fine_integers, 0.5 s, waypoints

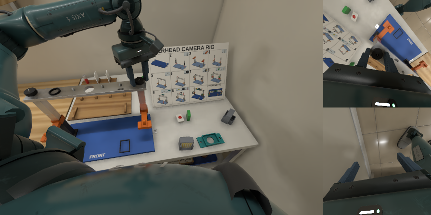R 138 -355 429, 0 -1 -100, -66 76 -1, 110. L 395 260 1057, 0 -1 -100, -89 46 0, 40. Base. Head 26 49. Camera 100 34 1328, 60 29 -75, 44 -90 0
13751,-35464,42948,10991,-29429,198,11000,39505,26035,105678,16367,-26756,87,3967,0,0,0,4505,8485

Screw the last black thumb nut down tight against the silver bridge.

13761,-35487,42959,10974,-29433,187,11000,39469,25997,105686,28467,-13242,93,3967,-2,2,-3,4498,8481
